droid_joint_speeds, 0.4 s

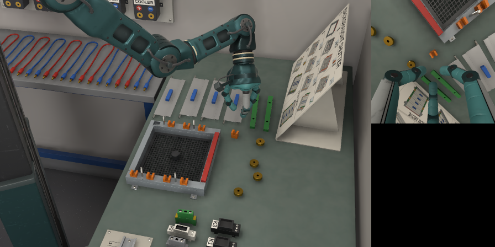R joints -16 34 62 -38 -112 -72, 532 60 106, -1 0 -100, 21 98 0, 31, tips 0 -24 152, 20 12 153, -21 12 153. Torso joints 829. Base. Camera 63 -958 1022, 21 72 -66, 95 -31 -4

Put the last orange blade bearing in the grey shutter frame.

[0.01, 0.03, -0.07, 0.01, 0.03, 0.01, 0.79, 0.000, 0.000, 0.000, 0.000, 0.000, 0.000, 0.000, 0.000, 0.000, 0.000, -0.004, 0.000, 0.004]
